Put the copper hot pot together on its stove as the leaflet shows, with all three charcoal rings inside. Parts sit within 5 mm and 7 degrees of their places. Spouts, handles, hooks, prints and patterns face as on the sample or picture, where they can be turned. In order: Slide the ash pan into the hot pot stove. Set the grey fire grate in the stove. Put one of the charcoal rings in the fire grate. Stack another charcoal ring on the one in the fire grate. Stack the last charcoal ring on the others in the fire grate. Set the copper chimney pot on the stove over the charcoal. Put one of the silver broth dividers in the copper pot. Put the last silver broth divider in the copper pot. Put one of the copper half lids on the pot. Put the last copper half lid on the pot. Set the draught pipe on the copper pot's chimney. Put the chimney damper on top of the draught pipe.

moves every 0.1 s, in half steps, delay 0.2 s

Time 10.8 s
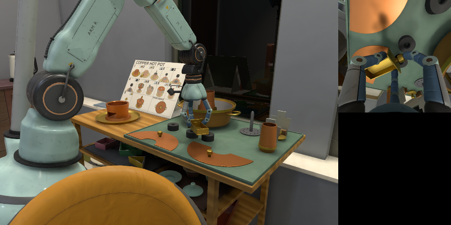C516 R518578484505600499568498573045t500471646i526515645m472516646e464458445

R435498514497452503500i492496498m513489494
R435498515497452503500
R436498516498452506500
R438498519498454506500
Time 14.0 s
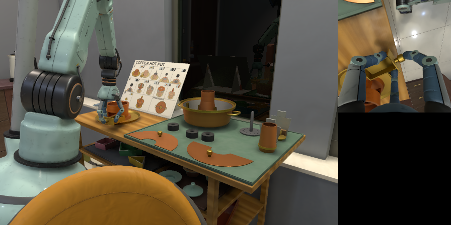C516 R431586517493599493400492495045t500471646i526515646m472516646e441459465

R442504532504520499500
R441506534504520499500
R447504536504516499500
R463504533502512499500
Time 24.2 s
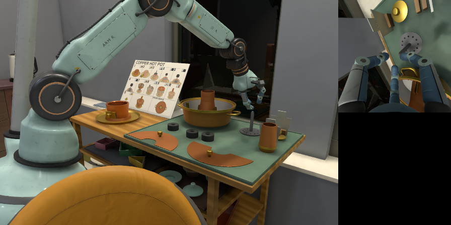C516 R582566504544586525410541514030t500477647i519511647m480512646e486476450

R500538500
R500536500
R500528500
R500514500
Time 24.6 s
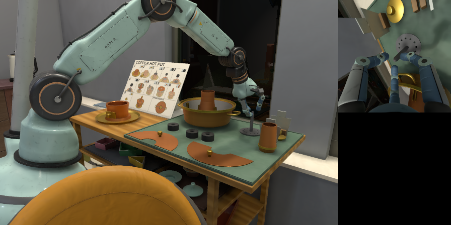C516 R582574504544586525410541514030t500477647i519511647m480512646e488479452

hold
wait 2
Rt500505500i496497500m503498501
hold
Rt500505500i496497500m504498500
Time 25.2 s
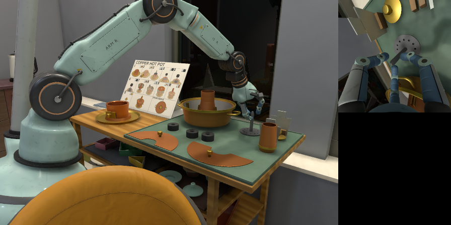C516 R582576504544586525410541514028t500478647i519511647m480511646e489480452

Rt500505500i495497500m505497500
Rt500505500m505497500
Rt500505500i495498500m505497500
Ri495497500m505497500
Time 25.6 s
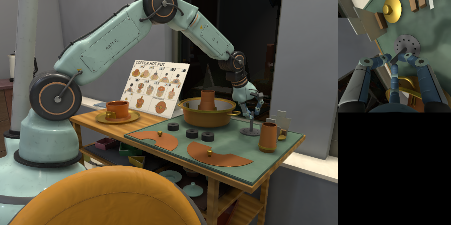C516 R582576504544586525410541514016t500485647i513508647m485508647e489480452

Rt500500499i499500500m505497500
Rt500503499i497498499m503499499
Rt500507497i493496496m506497496
Rt500509497i491495495m508496495
hold
R500488500500498500500
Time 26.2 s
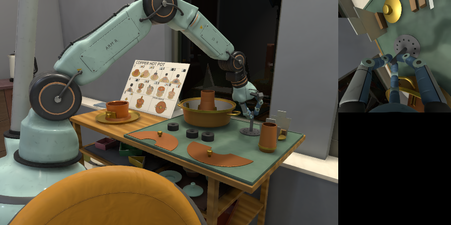C516 R582576504544586525410541514010t500486647i511507647m489507647e489480452

R500466500
R500438500500496500500i491494495m508494495
R500410500499492502500t500507496i490494494m509492494
R494396500498488501500t500508496i489494494m510491494
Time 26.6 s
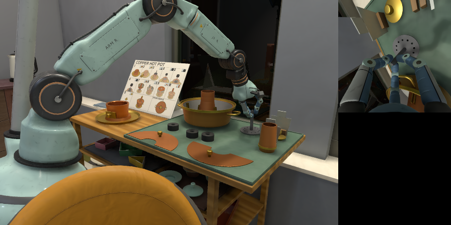C516 R582571504543587525410541513009t500488647i511507647m489508647e487478451

R480392502498488501500i488494493m510491493
R458402508499488502500i489494494
R433416513499488502500t500508496m511492493
R416442516499488502500
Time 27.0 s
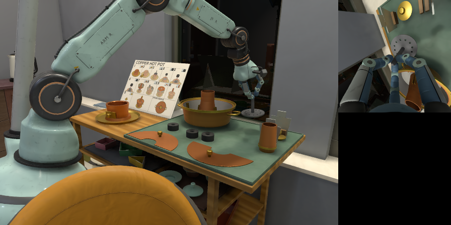C516 R579550505540587527409540505009t500488647i511506646m489507647e480469447

R402468520499488502500
R395490522499488502500
R392502523499486502500
R392508523499486502500
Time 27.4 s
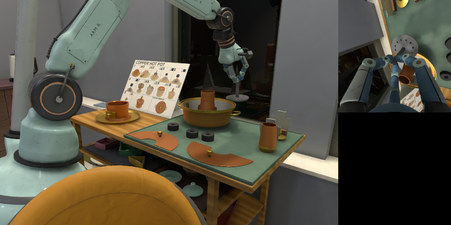C516 R560539508537588531408540497009t500488647i511506646m489507647e466458443

R394508524499488502500
R394508526499488502500
R393508530499488502500
R394508532499486502500
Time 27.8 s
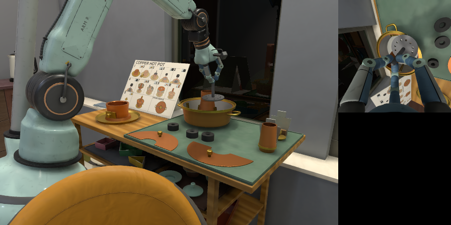C516 R536541514534588533409539488009t500488647i511506646m489507647e455452439

R395508535501486502500
R396508537502488501500i489495494m510491493
R398508538500488500500
R397508542499486502500
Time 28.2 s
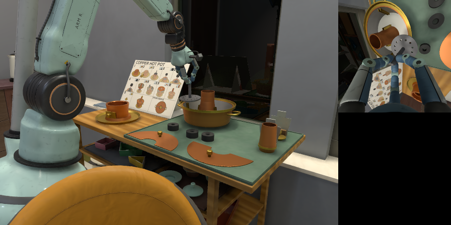C516 R513544521530588537410539479009t500488647i511506646m489507647e447449436

R399508542501486502500
R402508545502488501500
R400508547502488501500
R401510549502486501500
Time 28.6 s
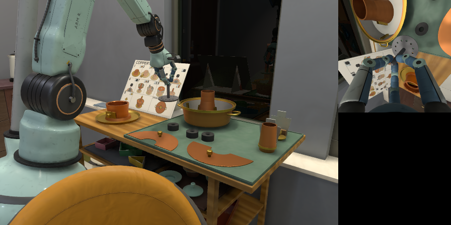C516 R491546530527588539413539471009t500488647i510506646m489507647e444448437

R403510550502486501500
R403510552501486502500
R406508555502488501500
R408508555502488501500
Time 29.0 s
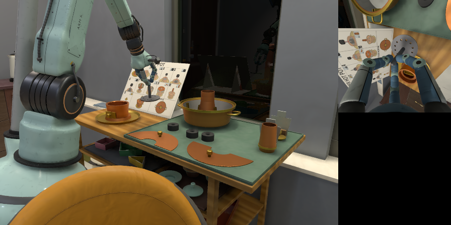C516 R469548541523588542416540463009t500488647i510506646m489507647e443449442

R408510555502486501500
R410508556502486501500
R410508556502488501500
R425512546502490501500
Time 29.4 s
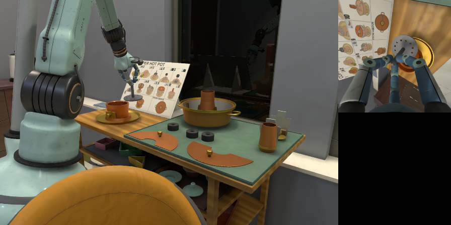C516 R449551553519587545420540456009t500488647i510506646m489507647e439453452

R446522532502492501500
R468520517502494501500
R488508507
R498500499502498501500
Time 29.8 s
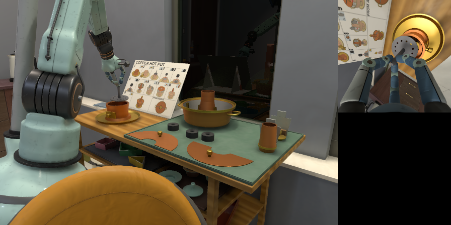C516 R434555562516587546423541451009t500488647i510506646m489507647e436456460

R501498498
Ri489496495m511491493
R500498500
R501500498496500499500
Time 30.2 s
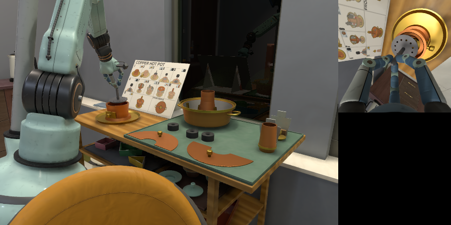C516 R433555563516587547424541450009t500488647i510506646m489507647e436456460

R501502498492500500500
R501504498489500501500
R501506498492500500500
R499508498494500500500
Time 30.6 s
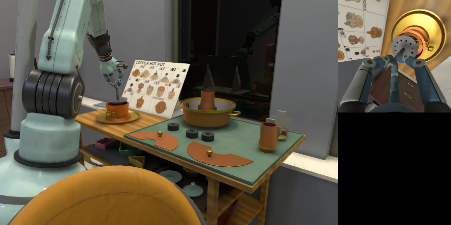C516 R433556562516589544424539448009t500488647i510507647m489507647e435457462

R499512498496500501500
R501522498
R501528498
R500530500
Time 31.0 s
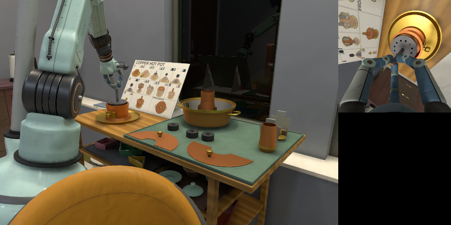C516 R433559562515591540424536447009t500488647i510507647m489506647e435458464

R500522500
hold
hold
hold
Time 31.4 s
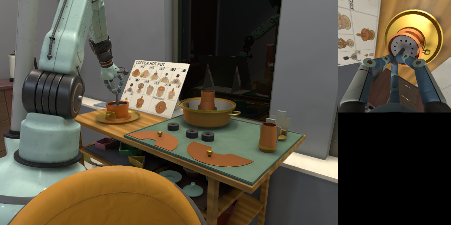C516 R433564562516591539424536447009t500488647i510507647m489506647e435460466

hold
R500502500t500504498i495498498m506496497
Rt500500501i499500500m501500500
Rt500498500i502501500m498501500
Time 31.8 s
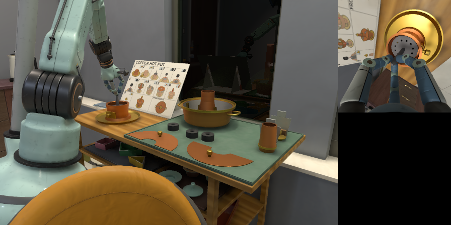C516 R433564562516591539424536447009t500488647i510507647m489506647e435460467

R500496500t500496500i504502500m497502500
R500478500t500490499i510506500m491505499
R502456499t500478499i519511500m481511499
R511440491499502502500t500479500i519511500m482511500
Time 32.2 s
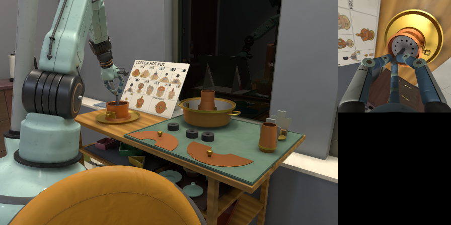C516 R433564562516591539424536447015t500484647i512508647m486508647e435459465

R524438482500504508500t500486500
R552470461502504513500
R574508443505506516500i503501500m498501500
R583526435508506515500
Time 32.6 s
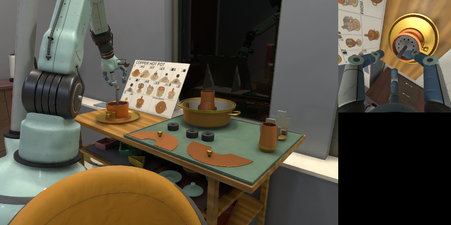C516 R437552559512591540421533448058t500463647i531519647m468518647e438454456

R583530434509508511500
R583530434506510506500
R583528434503510503500
R583528435500510500500
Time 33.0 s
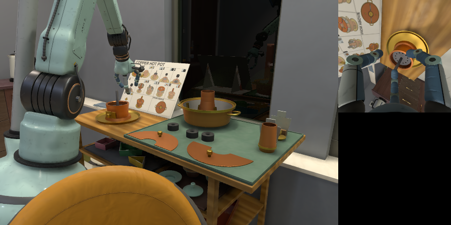C516 R455557545505589545416528454060t500462647i533519647m467519647e444451446

R583528435497510497500
R583530434495510496500
R583528434495512496500
R583528435495512496500
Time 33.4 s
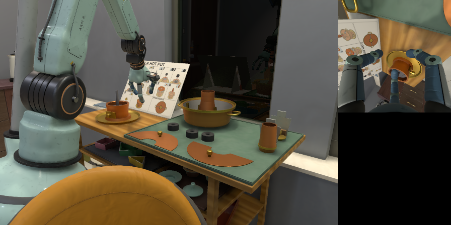C516 R473564531509589544412528461060t500462647i533519647m467519647e447450442

R583528435492512498500
R583530435490512499500
R583530435485512500500
R584530438479510502500
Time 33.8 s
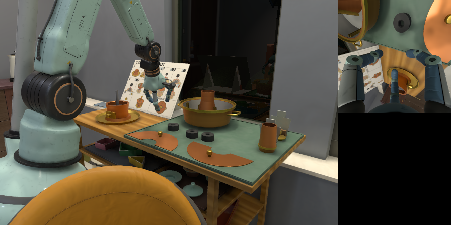C516 R491570517514591540410528468060t500462647i533519647m467519647e451451441

R584528438473510506500
R581528439472512510500
R576528444471510512500
R560530456476508511500
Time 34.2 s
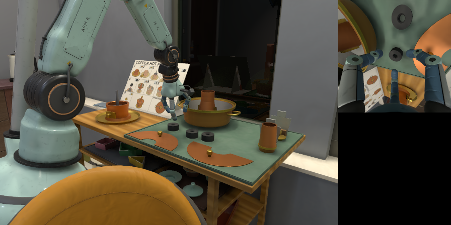C516 R509576503512596524406519471060t500462647i533519647m467519647e460456445

R540530472483506509500
R519520487490504505500
R506508495
hold
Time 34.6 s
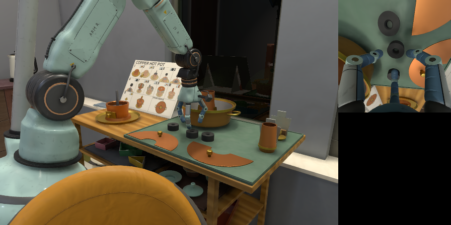C516 R521583494505600508404507474060t500462647i533519647m467519647e469462449

hold
hold
hold
R501514502
R501530502
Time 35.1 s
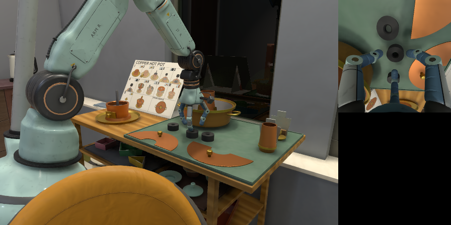C516 R521583494505600507404507475060t500462647i533519647m467519647e469462449

R501534502
R500530500
R500518500
hold
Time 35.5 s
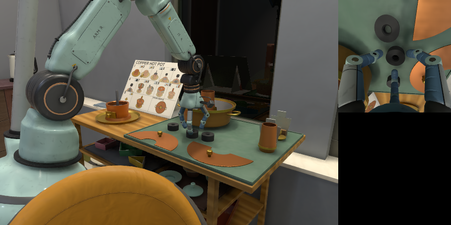C516 R521589494505600507404506474060t500462647i533519647m467519647e472465451

hold
hold
Rt500506500i495497500m505497500
hold
Rt500506500
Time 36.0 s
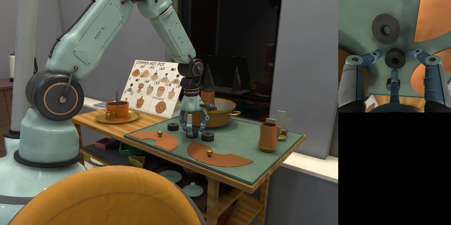C516 R521590494505600507404507475058t500463647i532519647m468519647e472465452

Rt500506500i495497500m505497500
Rt500506500i495497500m505497500
Rt500501500i498499500m502499500
Rt500504498i495497498m505497498
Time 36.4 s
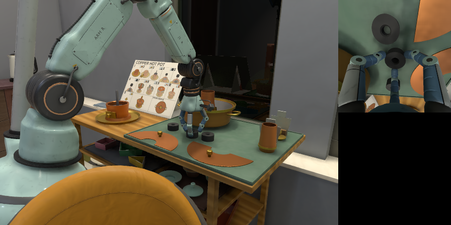C516 R521590494505600507404507475046t500470647i527516647m473516647e472465452

Rt500507497i491495496m509495496
Rt500510496i488493495m512493495
hold
R498488501
R494468505
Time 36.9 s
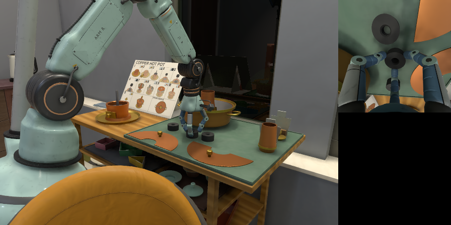C516 R521590494505600507404507475044t500471646i526515646m474515646e472465452

R478456518
R452452540
R430456556498498499500
R422460562
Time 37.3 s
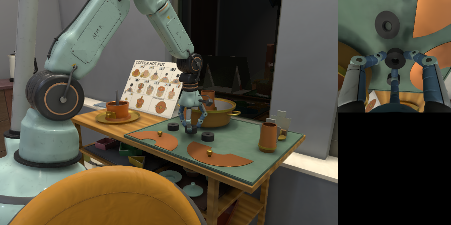C516 R517583497505600507404507475044t500471646i526515646m474515646e466461450

R422462562
R422462564
R419460565502498501500
R419460565
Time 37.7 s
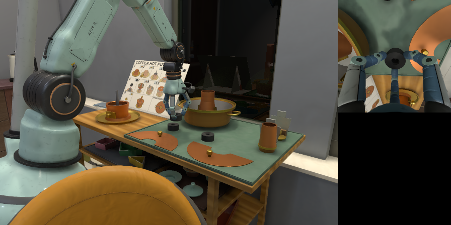C516 R500574510506600506404507474044t500471646i526515646m474515646e458458451

R420460563
R422462562
R421462566
R419462565499498502500
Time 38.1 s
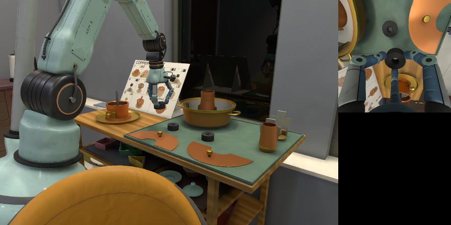C516 R483565524506600507404508473044t500471646i526515646m474515646e451456453

R420462563
R422462564502498501500
R421462566
R419462565
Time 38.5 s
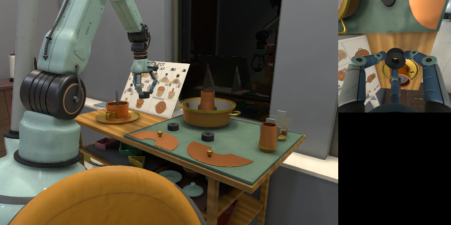C516 R465557538505600507404507472044t500471646i526515646m474515646e446457458

R420462563
R420462563
R422472564
R424486563500498500500
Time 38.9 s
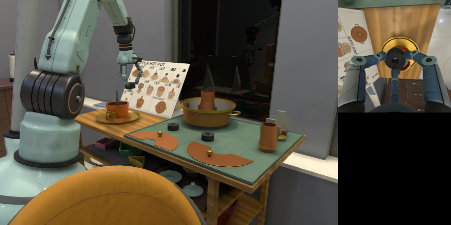C516 R447548552505600507404507472044t500471646i526515646m474515646e440461467

R436508551
R456532535
R478534516501500502500
R492516506
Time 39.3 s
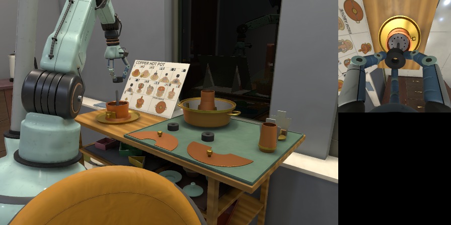C516 R432547564506600507405507471044t500471646i526515646m474515646e434467477

hold
Ri489494496m511492496
hold
R506504495
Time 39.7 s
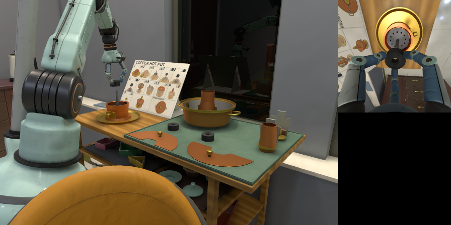C516 R430551565505600507405507471044t500471646i526515646m474515646e434468477

R512512489502500501500
R512518487
R510520488
R506522494
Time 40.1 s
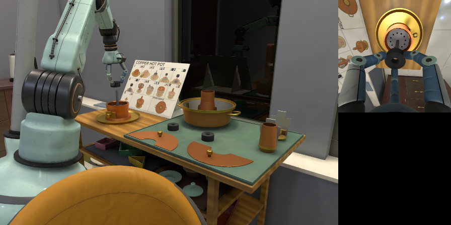C516 R432552564504600508405507471044t500471646i526515646m474515646e435467476

R502522499
R500528500
R498536499
R498544499
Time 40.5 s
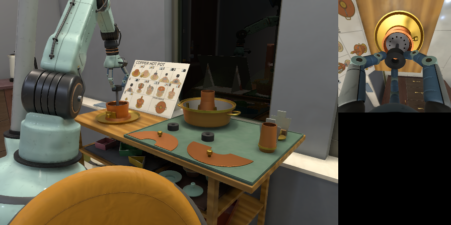C516 R433557563505600508405507471044t500471646i526515646m474515646e436468477

R499548498
R501550498
R500550500
R500546500502500501500
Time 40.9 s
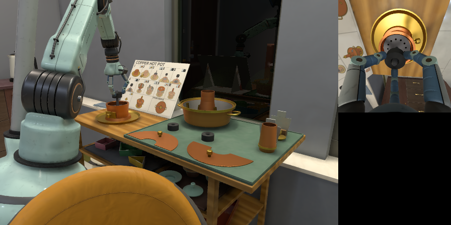C516 R433567563505600508405507471044t500471646i526515646m474515646e436470480

R500538500
R501526498
hold
hold
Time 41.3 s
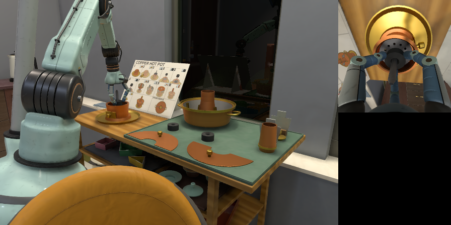C516 R433577563504600508405507471044t500471646i526515646m474515646e436473482

hold
R500502500t500506498i492495497m509495497
Rt500502499i497498499m503498499
Rt500499500i501501500m499501500
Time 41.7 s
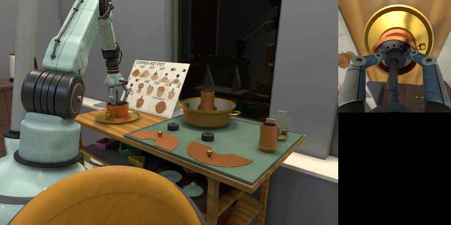C516 R433577563504600509405507471044t500471646i526515646m473515646e436473482

R500496500t500497500i503502500m497502500
R499478502t500497500i503502500
R499454502m498501500
R500432500
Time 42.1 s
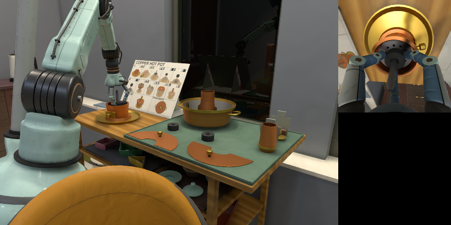C516 R433577563504600508405507471049t500468646i528516646m471516647e436472482

R501416498t500499500
R508416494504500501500
R521424486513502500500
R549460463519506500500
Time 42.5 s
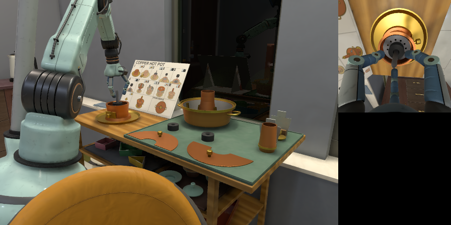C516 R433561563504599509405507471052t500466646i529517646m470517647e436466475

R576498444523508499500
R589516435522510496500
R590518433518510495500
R587518435512510495500
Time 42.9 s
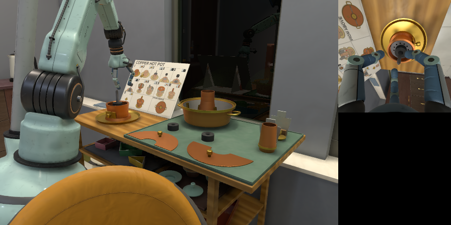C516 R446555554506597524403511477053t500466646i530517646m470517647e442456459

R588518437506510495500
R588518439501510496500
R588518439501512496500
R588518437501512496500
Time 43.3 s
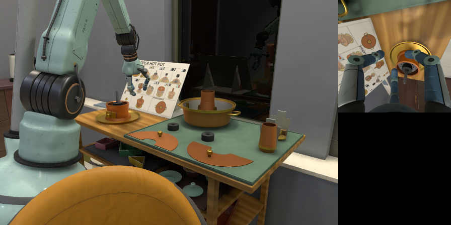C516 R465559540511594531402516485053t500466646i530517646m470517647e446452449

R588520437499510496500
R585530440496510499500
R580542443493510504500
R574558450489510507500
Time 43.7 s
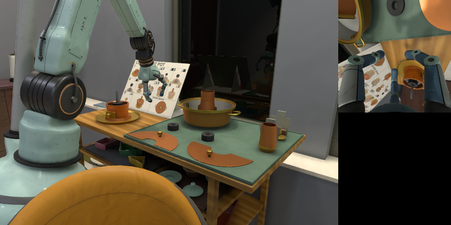C516 R485563527515594531402518493053t500466646i530517646m470517647e449452445

R560568460491510508500
R540566472493508508500
R524556482496504507500
R511530491497502503500
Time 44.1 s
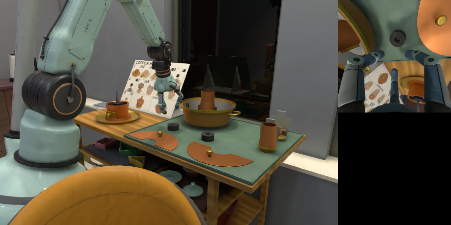C516 R499576516511596524401512500053t500466646i530517646m470517647e458457450

hold
R500500500
hold
R499504502t500496500i504502500m496502500
